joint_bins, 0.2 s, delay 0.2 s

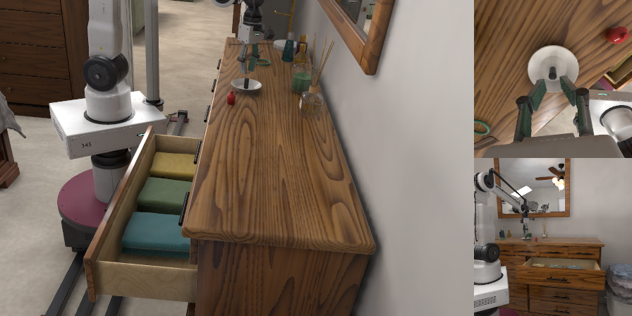R joints -50 4 107 0 90 -145, 368 397 354, 0 0 -100, 25 -97 0, 27. Torso joints 66. Camera 1530 -411 841, -71 49 -52, 52 85 8

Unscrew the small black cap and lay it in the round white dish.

130 109 113 128 128 126 135 128
